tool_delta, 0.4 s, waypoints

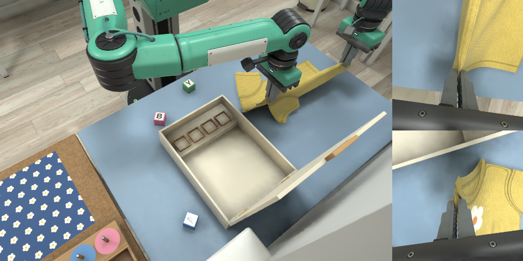R 213 592 482, 4 100 -8, -49 9 87, 4. L 465 594 624, 4 100 -7, -50 8 86, 3. Camera 1474, 1 85 53, 100 -1 0

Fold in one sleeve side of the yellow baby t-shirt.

R498489486503499500499 L498490486503500500499
